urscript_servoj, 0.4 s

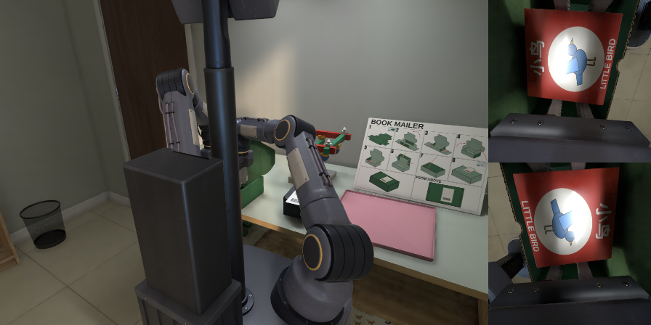R joints -48 76 18 42 -28 80 -26, 418 286 70, 0 4 -100, 100 -1 -1, 25. L joints 8 20 -21 96 -10 57 -113, 420 416 72, 1 -4 -100, -100 1 -1, 24. Torso joints 423. Base. Camera -451 -335 579, 76 53 -37, 56 -83 -4
servoj([-0.8353, 1.3230, 0.3108, 0.7261, -0.4841, 1.4042, -0.4543]) # right
rq_move(197) # right
servoj([0.1452, 0.3454, -0.3705, 1.6696, -0.1776, 0.9983, -1.9805]) # left
rq_move(199) # left
set_torso([0.423])
set_base([0.000, 0.000, 0.0000])

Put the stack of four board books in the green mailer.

servoj([-0.8200, 1.3634, 0.3017, 0.7827, -0.4881, 1.2803, -0.4342]) # right
rq_move(198) # right
servoj([0.1908, 0.4225, -0.3483, 1.7164, -0.1343, 0.8881, -2.0124]) # left
rq_move(200) # left
set_base([0.000, 0.000, -0.0001])
